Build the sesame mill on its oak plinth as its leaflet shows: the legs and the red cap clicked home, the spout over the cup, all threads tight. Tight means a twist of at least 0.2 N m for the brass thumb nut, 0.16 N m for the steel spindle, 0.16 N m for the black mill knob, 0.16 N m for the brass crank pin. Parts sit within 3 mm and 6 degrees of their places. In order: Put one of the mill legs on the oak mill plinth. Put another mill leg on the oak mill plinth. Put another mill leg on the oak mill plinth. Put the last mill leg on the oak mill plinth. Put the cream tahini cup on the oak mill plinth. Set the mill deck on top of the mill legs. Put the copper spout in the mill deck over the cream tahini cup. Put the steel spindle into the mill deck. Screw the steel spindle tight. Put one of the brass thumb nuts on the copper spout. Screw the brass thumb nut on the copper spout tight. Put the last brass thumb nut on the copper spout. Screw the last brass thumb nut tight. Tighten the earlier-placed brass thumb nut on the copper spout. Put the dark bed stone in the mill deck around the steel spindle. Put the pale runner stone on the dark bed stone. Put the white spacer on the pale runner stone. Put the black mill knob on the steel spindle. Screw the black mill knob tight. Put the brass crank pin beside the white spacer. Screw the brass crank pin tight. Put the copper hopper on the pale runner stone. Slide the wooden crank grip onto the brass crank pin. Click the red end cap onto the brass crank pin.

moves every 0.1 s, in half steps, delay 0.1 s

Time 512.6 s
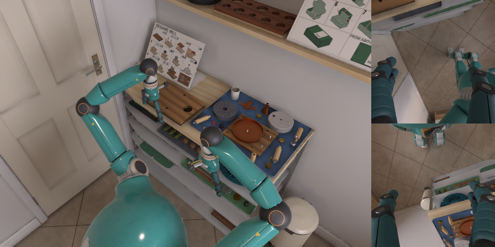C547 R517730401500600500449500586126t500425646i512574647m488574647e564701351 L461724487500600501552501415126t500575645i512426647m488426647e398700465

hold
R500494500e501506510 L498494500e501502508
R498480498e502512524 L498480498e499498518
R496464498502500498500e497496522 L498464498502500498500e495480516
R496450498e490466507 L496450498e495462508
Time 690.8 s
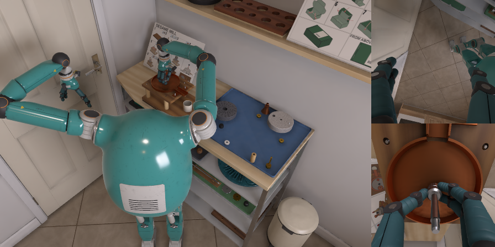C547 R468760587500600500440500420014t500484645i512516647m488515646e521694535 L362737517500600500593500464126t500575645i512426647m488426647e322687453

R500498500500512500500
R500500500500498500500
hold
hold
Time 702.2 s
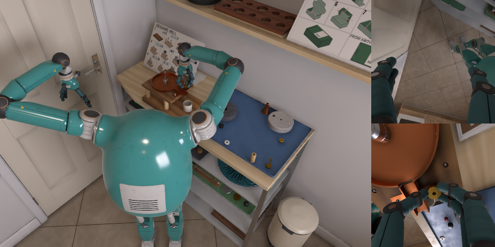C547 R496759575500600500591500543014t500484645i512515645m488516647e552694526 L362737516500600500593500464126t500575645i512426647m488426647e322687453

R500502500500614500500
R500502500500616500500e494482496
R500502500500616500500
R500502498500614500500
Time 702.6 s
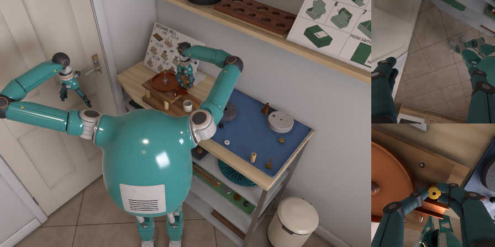C547 R496759575501600500592500460014t500484645i512515645m488516647e551691525 L362737517500600500593500464126t500575645i512426647m488426647e322687453

R500502498500614500500
R500502498500614500500e494482496
R500502498500614500500
R500502500500614500500
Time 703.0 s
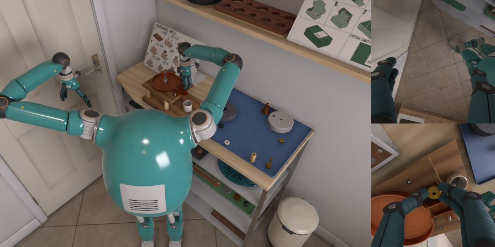C547 R496759575501600500531500405014t500484645i512515645m488516647e550688525 L362737517500600500593500464126t500575645i512426647m488426647e322687454

R500502498500614500500
R500502498500616500500e490480495
R500502500500616500500
R498502500500614500500
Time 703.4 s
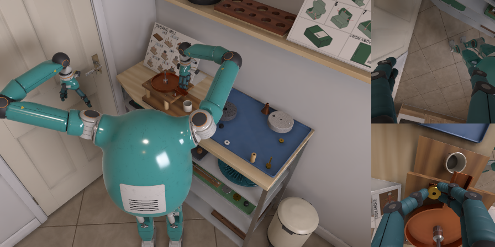C547 R497759575500600500449500414014t500484645i512515645m488516647e548684524 L362737516500600500593500464126t500575645i512426647m488426647e322687453

R498502500500614500500
R498502500500614500500
R498502500500614500500e486474493
R498502500500606500500
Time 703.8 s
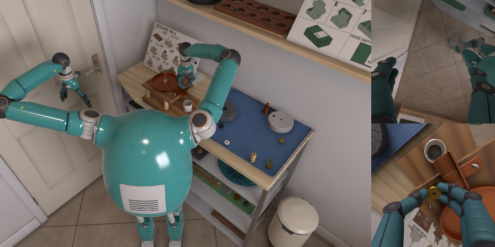C547 R497759575500600500402500481014t500484645i512515645m488515647e546681523 L362737516500600500593500464126t500575645i512426647m488426647e322687454

R498502500500568500500
R500502500500526500500
hold
hold
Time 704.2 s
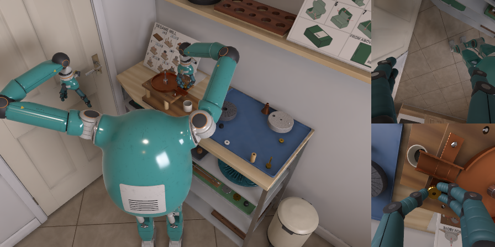C547 R497759575500600500405500532014t500484645i512515645m488516647e544677522 L362737516500600500593500464126t500575645i512426647m488426647e322687453

R500500500500500500500
hold
hold
hold
R500500500
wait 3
Rt500526486i500481492m500477490
R500502502500494500500t500513495i500491497m500488496
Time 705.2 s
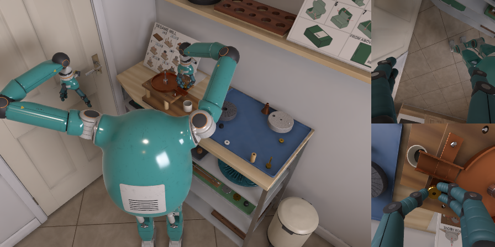C547 R497759575500600500405500532014t500484645i512515645m488516647e544677522 L362737516500600500593500464126t500575645i512426647m488426647e322687453

R500502502500488498500t500499500i500500501m500500501
R500498502500476498500t500498500i500501500m500502500
R500494502500460500500t500498500i500502500m500503500
R500490502500432500500t500497499i500503499m500504499
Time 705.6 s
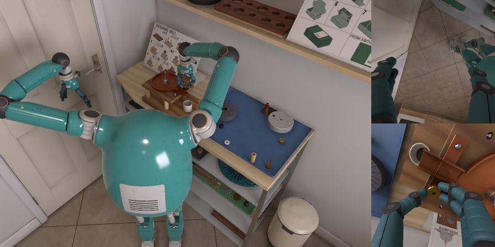C547 R497759575501600500402501519019t500481645i512517646m488517647e544678522 L362737516500600500593500464126t500575645i512426647m488426647e322687453

R502486502500404500500i500503499
R500490502500390500500t500498500m500503500
R498496502500388500500i500502500m500503500
R498500502500388500500t500498501i500502501
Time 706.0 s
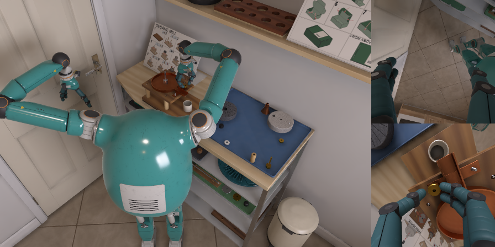C547 R497757575500600500413500451025t500478645i512520645m488521647e547680523 L362737516500600500593500464126t500575645i512426647m488426647e322687453

R498500502500388500500i500502501e506514504
R498500502500388500500i500502501
R496500500500388500500
R498500500500388500500
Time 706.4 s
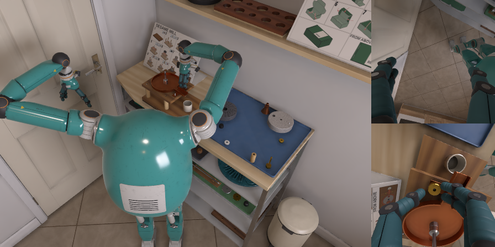C547 R496757576500600500477500403028t500477645i512522646m488523647e548684524 L362737516500600500593500464126t500575645i512426647m488426647e322687453

R498500500500388500500
R498500498500388500500e504512504
R498500498500388500500
R498500498500388500500
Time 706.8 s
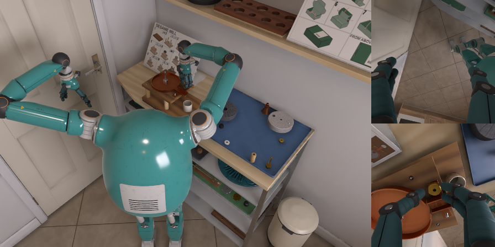C547 R496757575500600500556500417028t500477645i512522647m488523647e550688525 L362737516500600500593500464126t500575645i512426647m488426647e322687453

R498502498500386500500
R500502498500386500500e504510502
R500500496500388500500
R500498496500388500500
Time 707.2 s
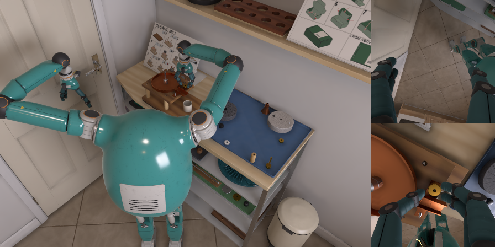C547 R495757575500600500599500486028t500477645i512522647m488523647e551691525 L362737516500600500593500464126t500575645i512426647m488426647e322687453

R500500496500388500500
R502502498500388500500
R502500498500388500500e504510500
R502500500500388500500
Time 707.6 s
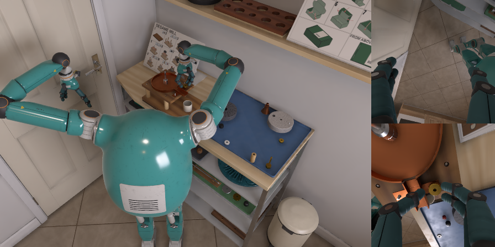C547 R495757574500600500577500564028t500477645i512522647m488523647e552694526 L362737516500600500593500464126t500575645i512426647m488426647e322687453

R502500500500388500500
R504504498498388500500
R502500500500388500500e504508502
R502500502500388500500
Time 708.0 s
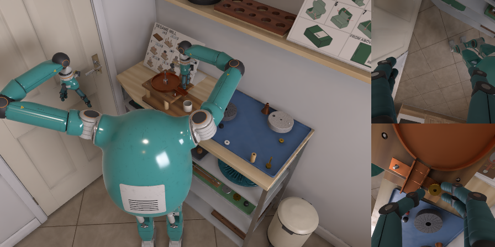C547 R496757574500600500505500600028t500477645i512522647m488523647e553697526 L362737516500600500593500464126t500575645i512426647m488426647e322687454

R502504500500394500500
R502510500500434500500
R502516500500476500500
R500512500
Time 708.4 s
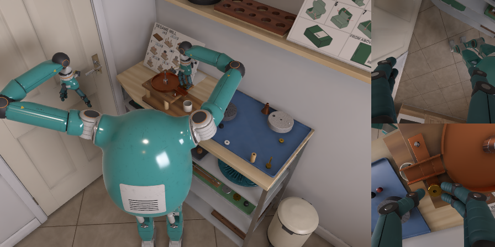C547 R496758574500600500448500585028t500477645i512522647m488523647e554699526 L362737516500600500593500464126t500575645i512426647m488426647e322687453

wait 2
R500500500
Rt500504500i500496500m500495500
Rt500505500i500495500
Rt500505500m500495500
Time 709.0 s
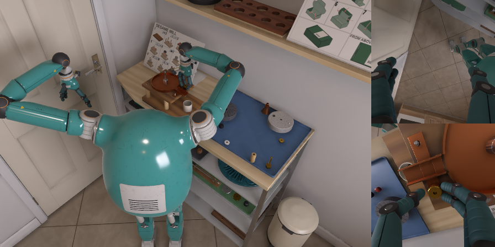C547 R496759574500600500447500585028t500477645i512522647m488522647e554700526 L362737516500600500593500464126t500575645i512426647m488426647e322687453

Rt500505500i500495500m500494500
Rt500505500i500500499m500499500
Rt500501500i500499500m500498500
Rt500511495i500491496m500490496
Rt500521490i500482493m500481492
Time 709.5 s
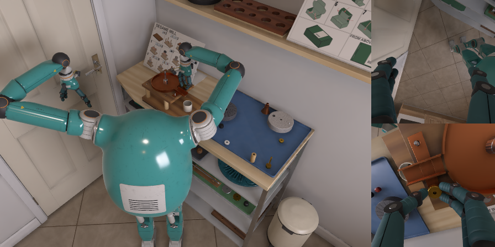C547 R496759574500600500447500585019t500483646i512519647m488519648e554700526 L362737516500600500593500464126t500575645i512426647m488426647e322687453

R500502500500506500500t500528485i500476490m500475489
R498500500500546500500
R498500498500592500500e496486498
R496500498500612500500
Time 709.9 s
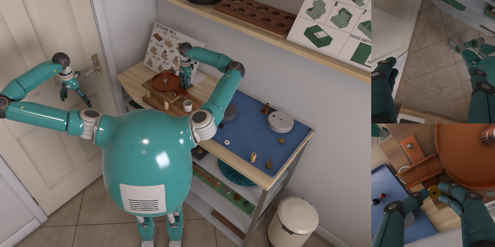C547 R496759574500600500468500595015t500484645i512516646m488516646e554700526 L362737516500600500593500464126t500575645i512426647m488426647e322687453

R496500500500616500500
R496500500500616500500
R496500500500616500500
R496500502500616500500e494482498
